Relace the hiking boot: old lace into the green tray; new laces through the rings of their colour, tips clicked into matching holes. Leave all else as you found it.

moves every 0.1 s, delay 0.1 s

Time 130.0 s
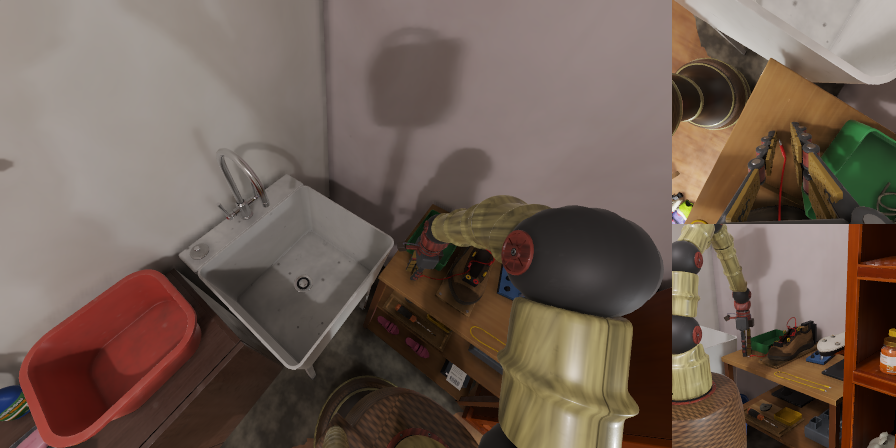C554 R571701344500600499511501599022e558551278 E539554

R501487497500499500496
R504478492501494500500
R507473484500488500500
R514475470500477500500
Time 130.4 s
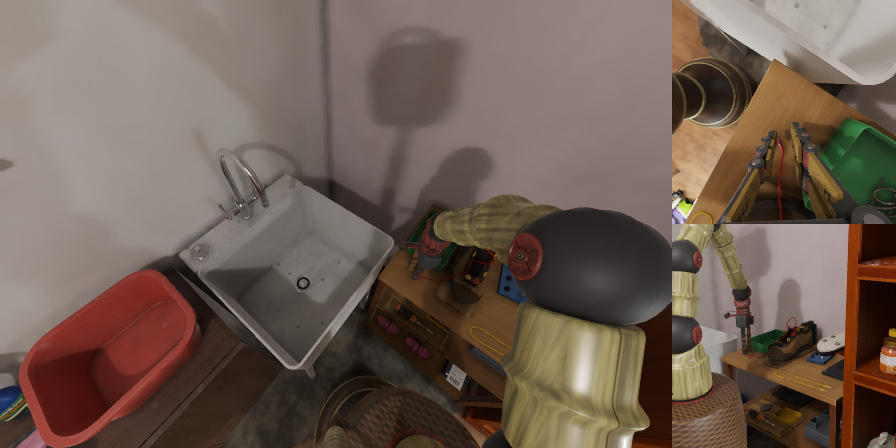C554 R571697342500600500508500600022e558549274 E539554

R521482456500467500500
R527488448500460500500
R531491446499457499500
R536494449499455499500
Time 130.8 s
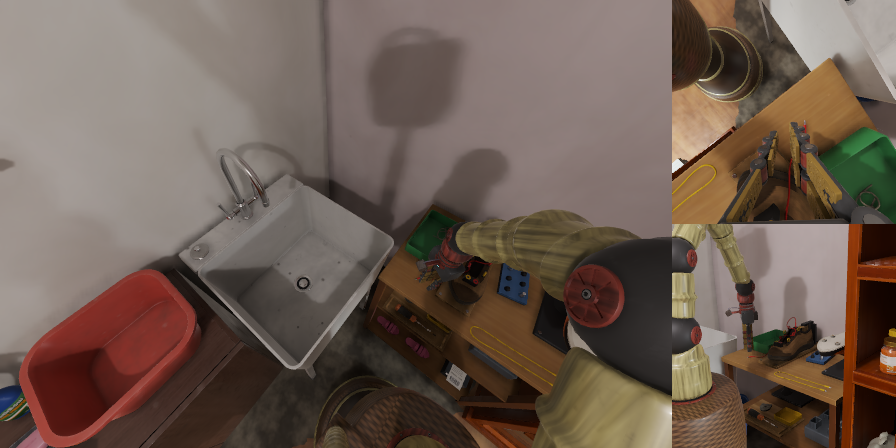C554 R579689327499600501466499594018e560541261 E539554

R541496453499454499500
R546497456499454499500
R549498457499455499500
R550499458499455499500
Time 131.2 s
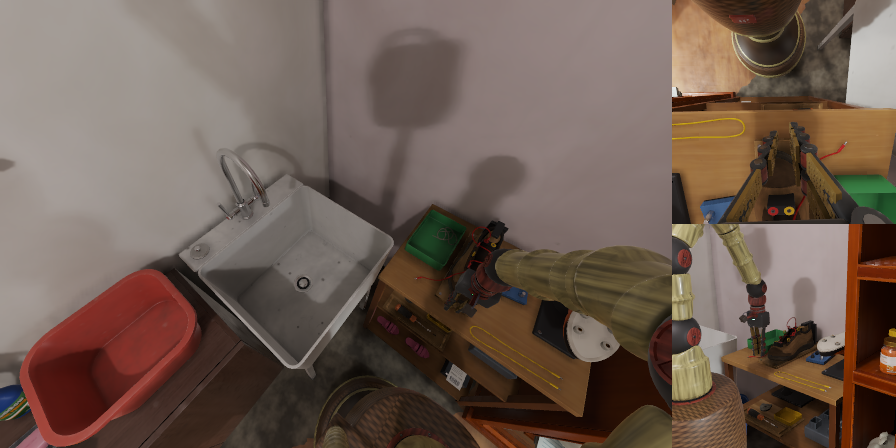C553 R595688308499600501416499554018e565537249 E539554

R551500460499455499500
R553502463499455499500
R555504466499455499500
R554507469499456498500
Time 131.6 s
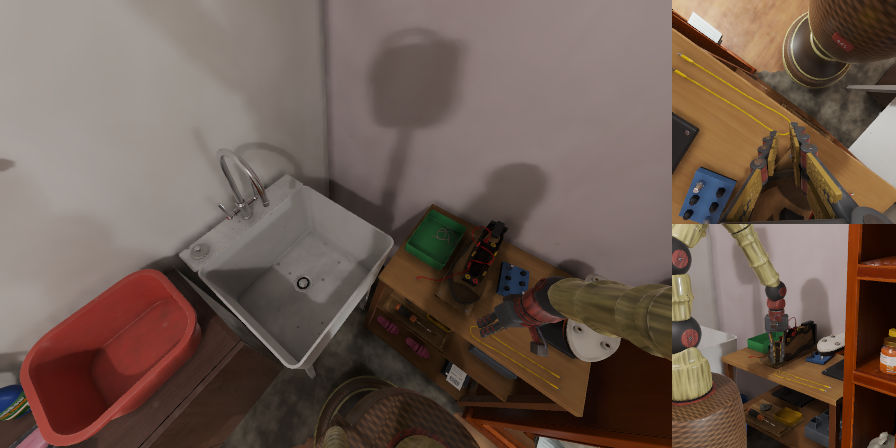C553 R615688292499600500400499493018e572537244 E539554

R550509473500459498500
R540512480500465498500
R531514487499472499500
R520512494499481499500
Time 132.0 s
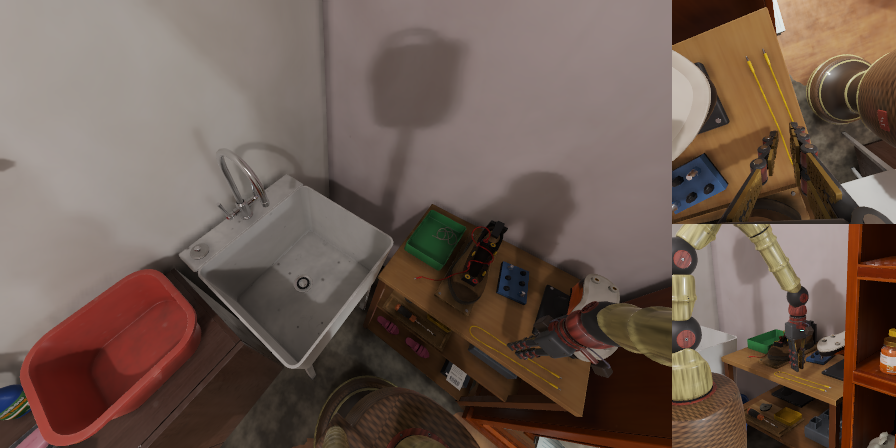C553 R635692281499600501420499439018e583541242 E539554

R512508498500488499500
R505504499
hold
R500499500500500499500
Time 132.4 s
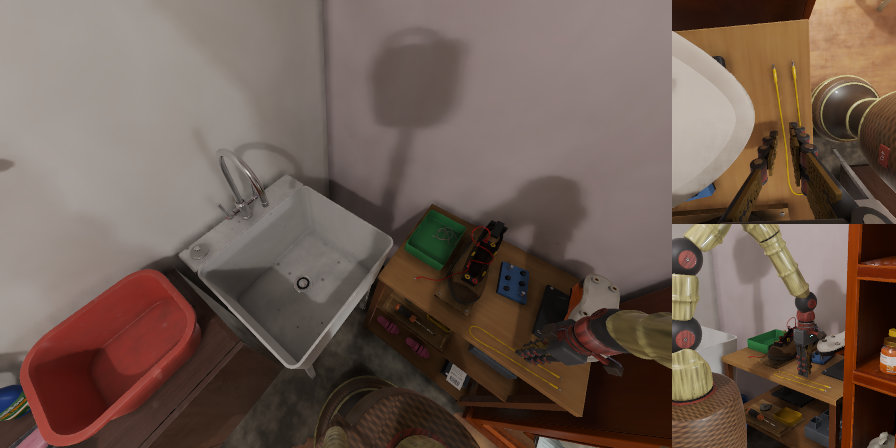C553 R641697279499600500434499425018e589544244 E539554

R499498500
R499499500
R498501501
R497505502500502500500
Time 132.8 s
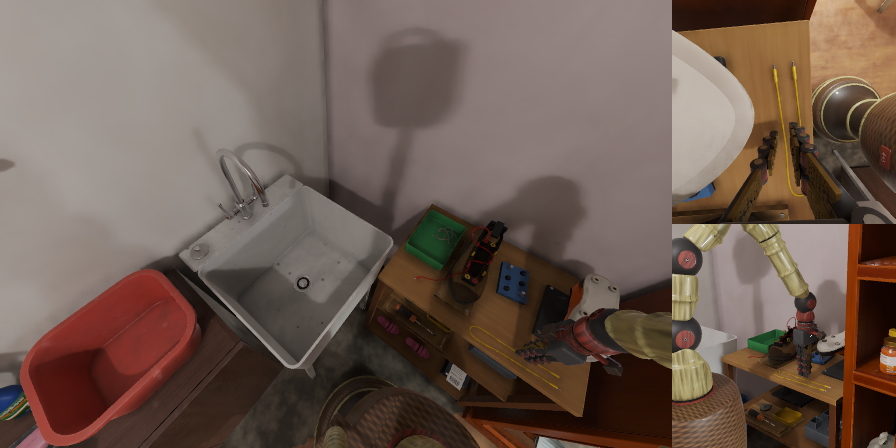C553 R641697279500600500434500425018e589544244 E539554

R495509503
R493511504500502500500
R494511503500502500500
R497508501
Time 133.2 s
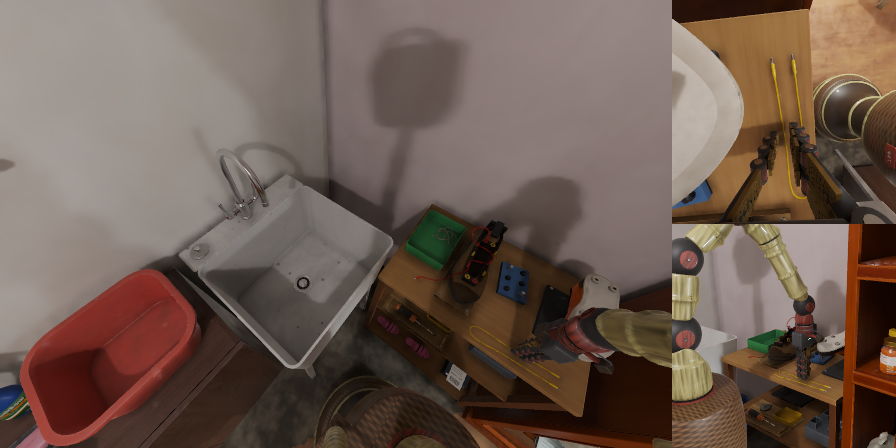C553 R639700280500600500433500426018e590546246 E539554

R499505500
R500503499
hold
hold
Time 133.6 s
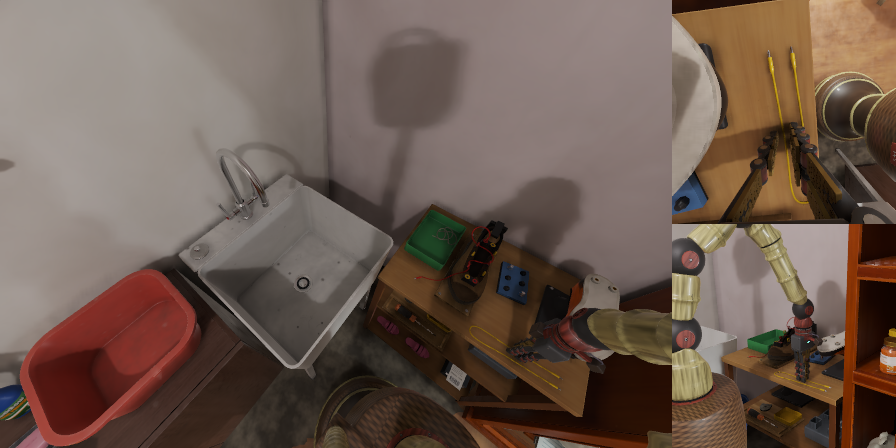C553 R638703281500600500432500427018e591547247 E539554

R500501499500500500491
R499501499500500500491
R499501499500500500491
hold
hold
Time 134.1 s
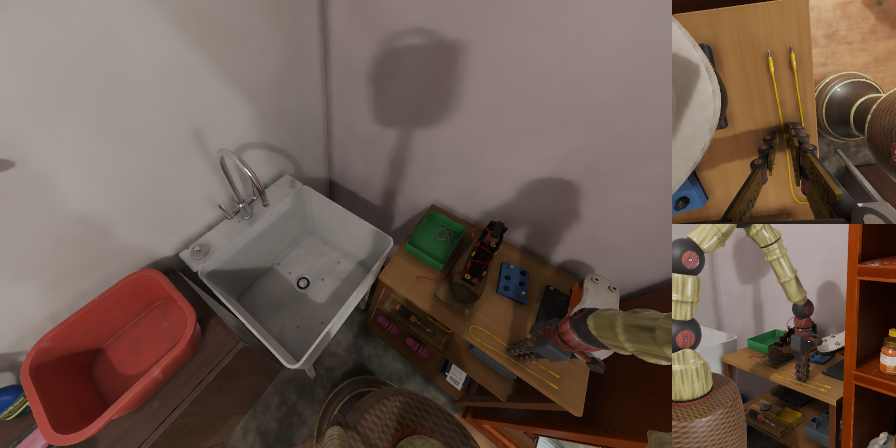C553 R639703281500600500432500427016e592547248 E539554

R499501499500500500487
R499500498
hold
hold
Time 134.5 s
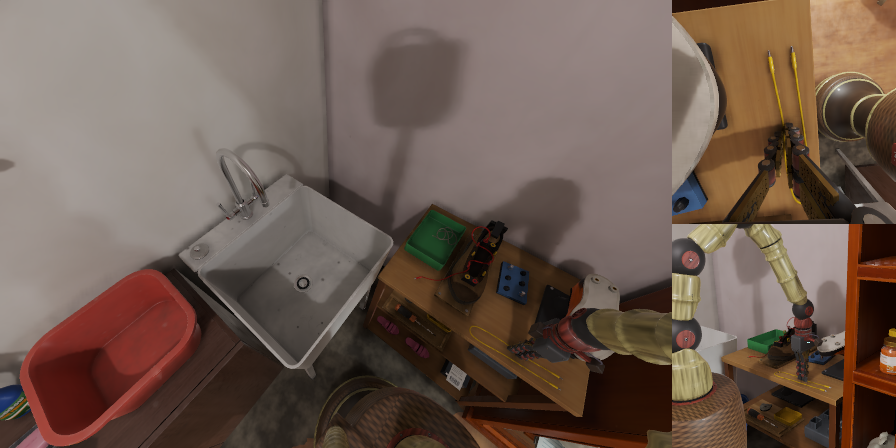C553 R639704281500600500432500427002e592547248 E539554

hold
hold
hold
R498498501
R497496503500502500500
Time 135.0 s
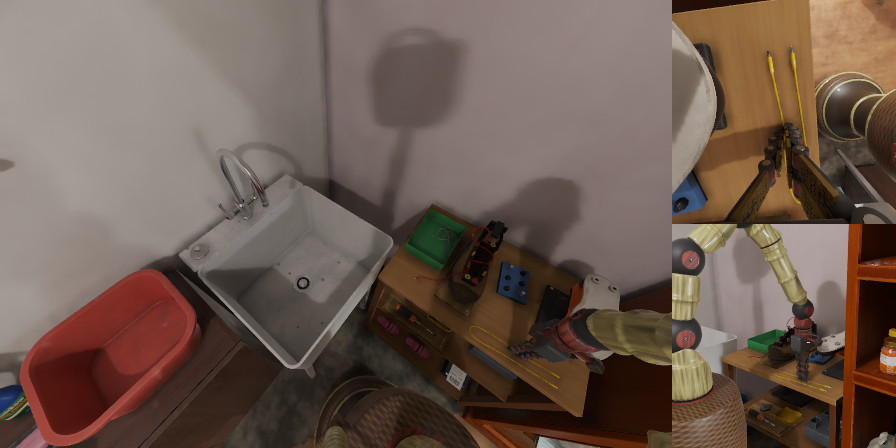C553 R638704281500600500432500427002e592547248 E539554

R495494510500505500500
R493493518500508500500
R491494526500511500500
R490495530500514500500
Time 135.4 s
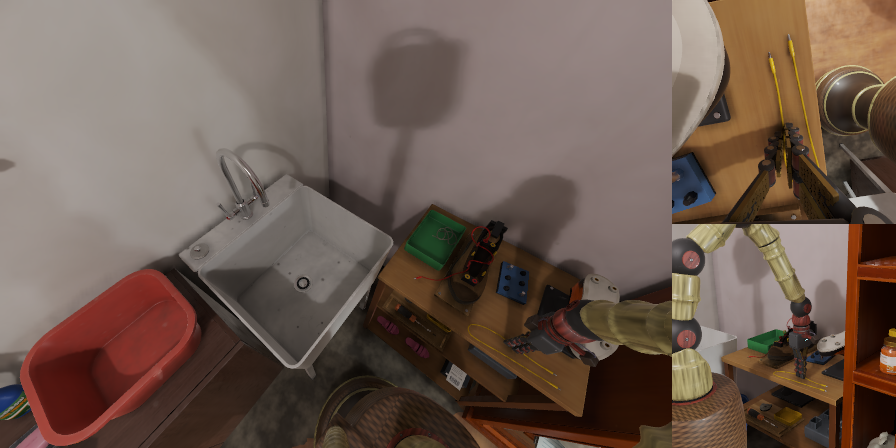C553 R636702287500600499426499433002e590547249 E539554

R492497531501515500500
R493498530501514500500
R496500529501513500500
R498500528501513500500
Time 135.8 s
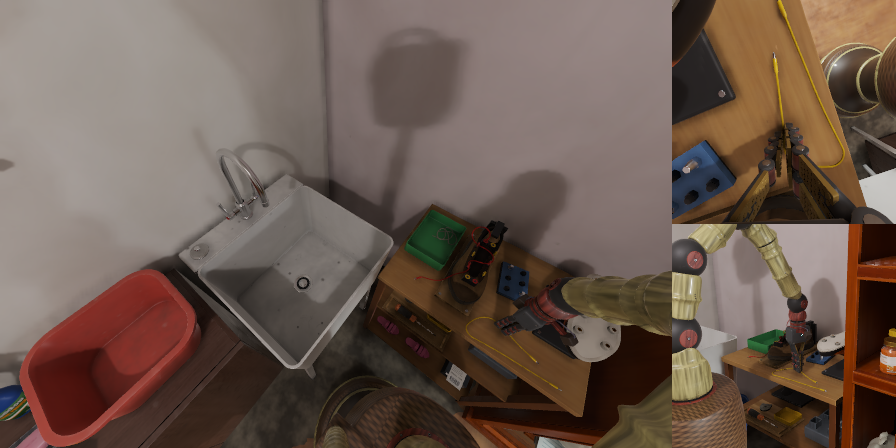C553 R633701299500600499414500450002e588548255 E539554

R500501526501512500500
R500500523501511500500
R500500517500508500500
R500500511501505500500
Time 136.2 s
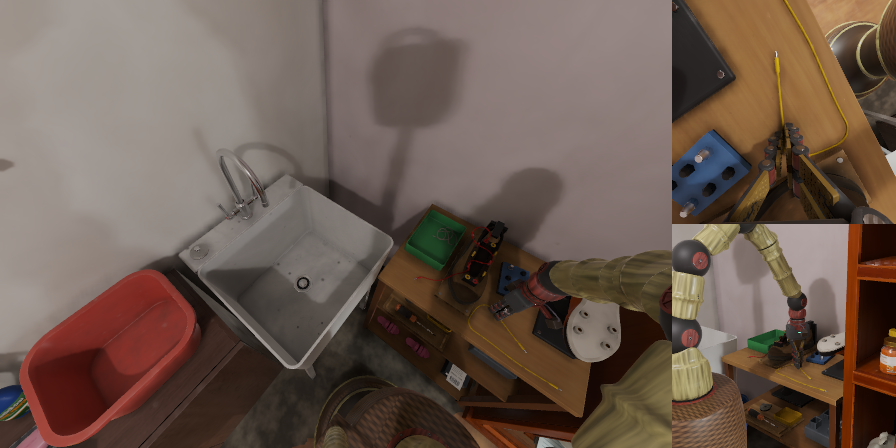C554 R633702309500600499407500463002e589551261 E539554

R500499505
hold
R500498499500500500500
hold
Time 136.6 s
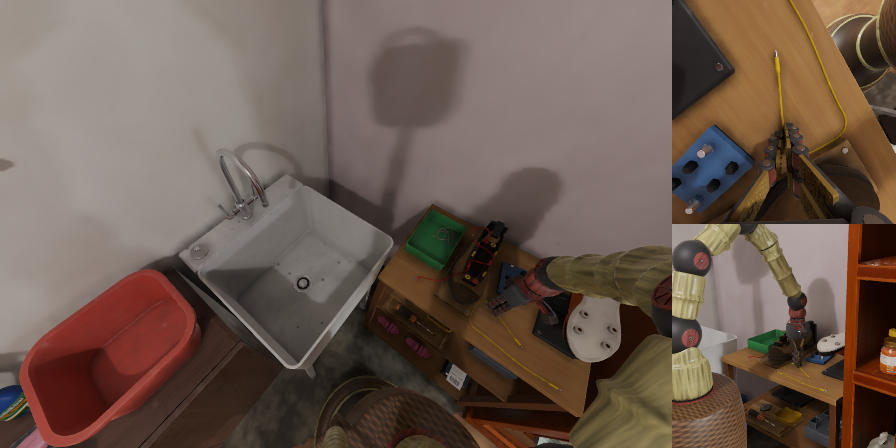C554 R633702312500600500405500468002e589552263 E539554

hold
hold
R500498498500500500520
hold
hold
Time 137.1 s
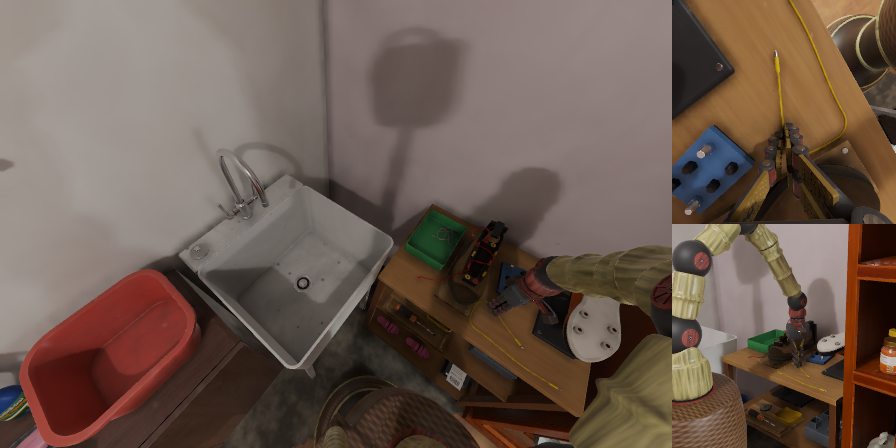C554 R633703312500600500405500468002e589552263 E539554

R500499499
hold
hold
R500498499
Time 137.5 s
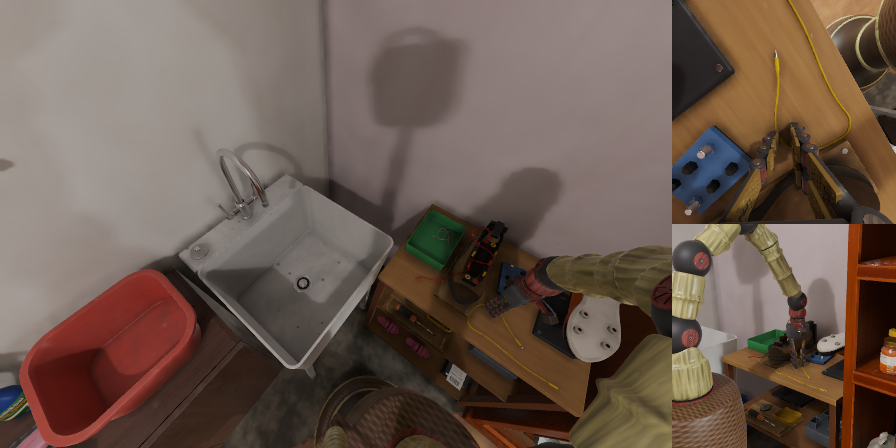C554 R633703312500600499405500468022e589552263 E539554

R501496497
R502492494
R504488488
R507486481
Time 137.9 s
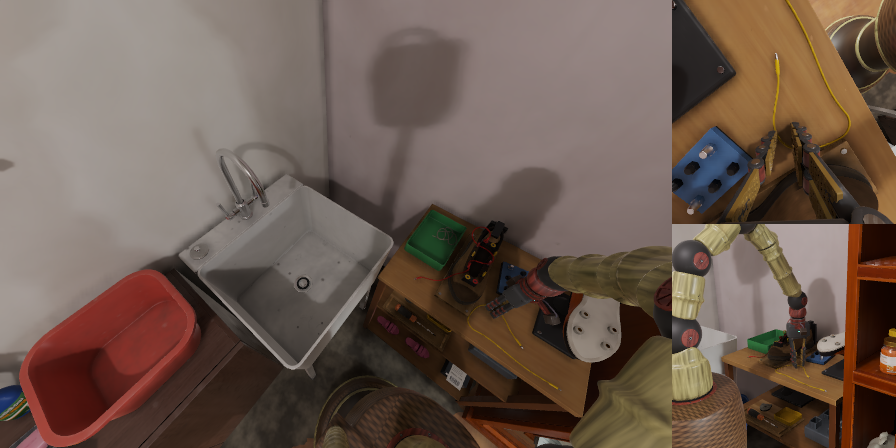C554 R634701311500600500405500468022e589551262 E539554

R510489474500499500500
R512493470500498500500
R512497468500498500500
R512497470500498500500
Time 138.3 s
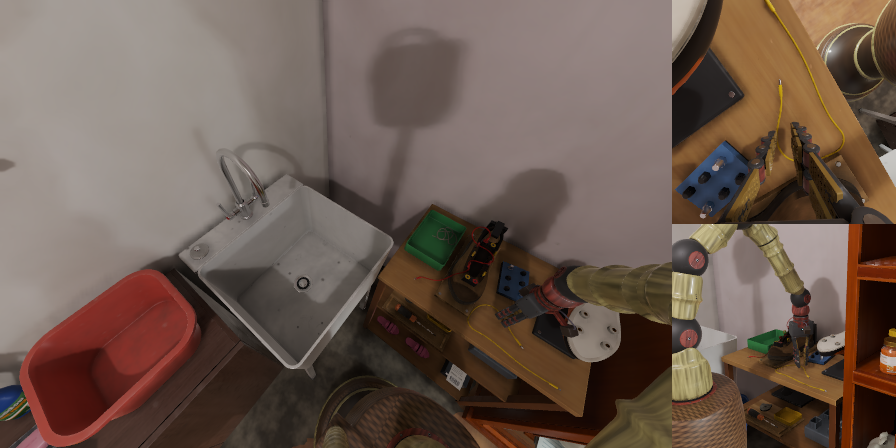C553 R637697302500600500406500466022e589548256 E539554

R509498477
R506498485499499500500
R503498493
R501498497
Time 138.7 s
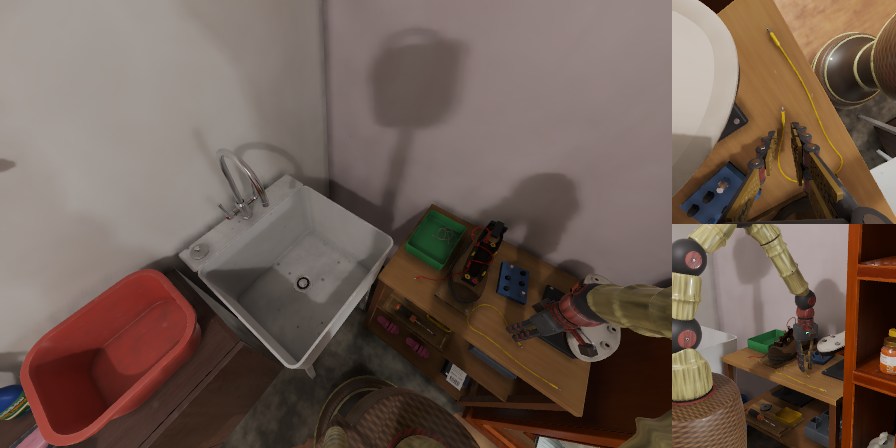C553 R641697293499600500407499464022e590547251 E539554

hold
hold
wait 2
R499498500
hold
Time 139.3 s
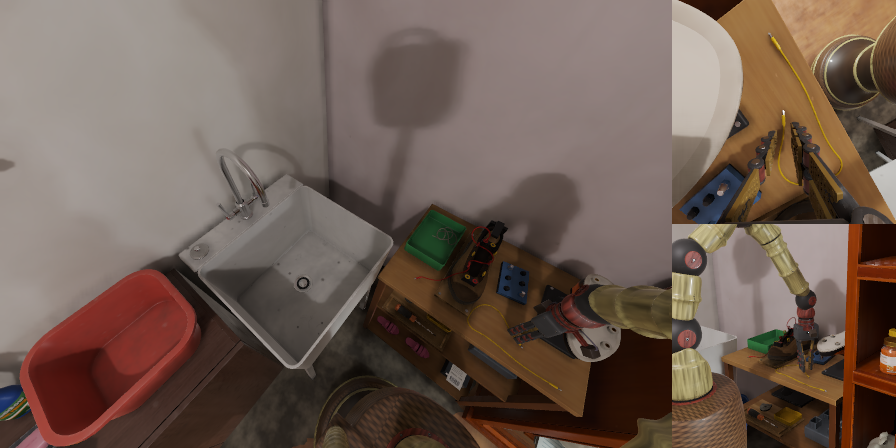C553 R641697292500600499407499464022e590547251 E539554

hold
hold
R500502498
R501505496
R501509495
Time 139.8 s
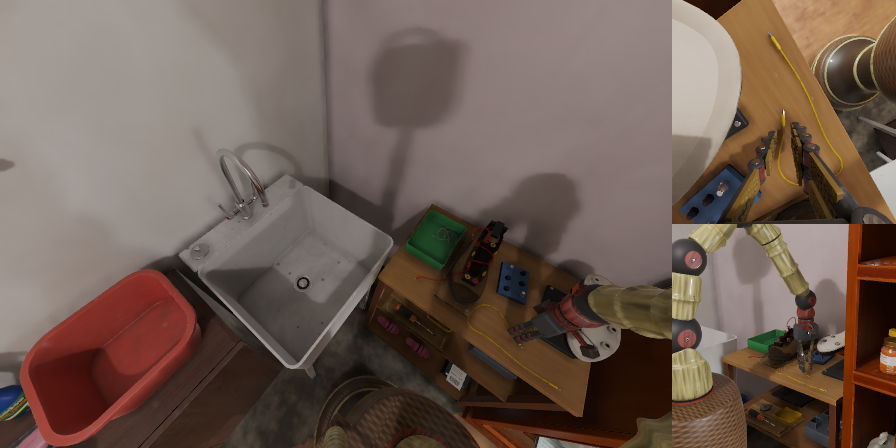C553 R641698292500600499407499464022e590547251 E539554

R502510494
R501510495
R500511496
R498512497
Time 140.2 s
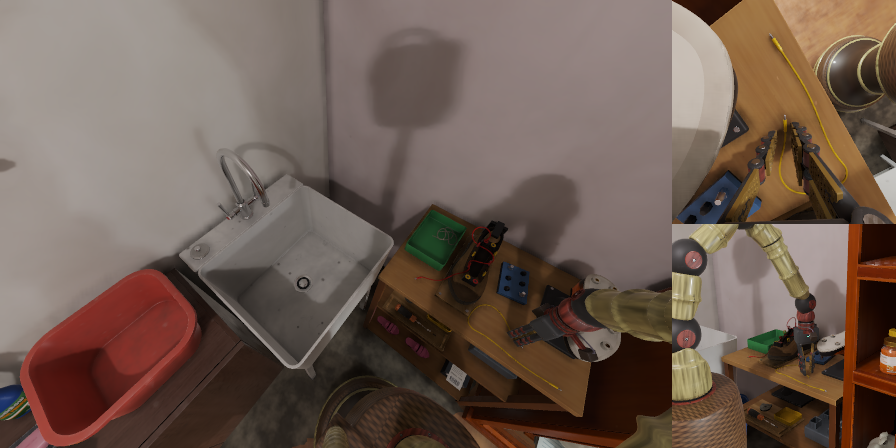C553 R643700291502600499407502464022e592548251 E539554

R497513497
hold
hold
hold
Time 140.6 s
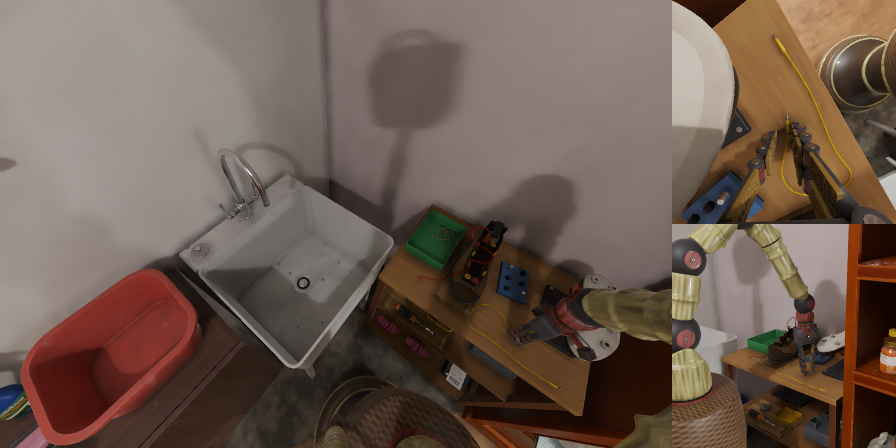C553 R644701292504600500407504464022e592548253 E539554

R495511496
R495510496500500505478
hold
hold
hold
